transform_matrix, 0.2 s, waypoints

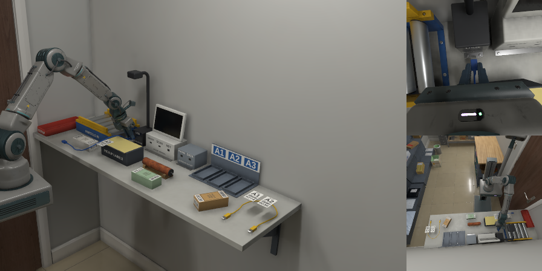R 682 91 64, 44 1 -90, 10 -99 4, 15. Base. Camera -458 -1614 913, 64 67 -38, 73 -68 5
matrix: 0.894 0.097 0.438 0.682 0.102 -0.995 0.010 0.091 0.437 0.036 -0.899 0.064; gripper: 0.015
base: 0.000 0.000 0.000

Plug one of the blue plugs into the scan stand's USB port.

matrix: 0.873 0.099 0.478 0.691 0.120 -0.993 -0.014 0.092 0.473 0.070 -0.878 0.064; gripper: 0.000
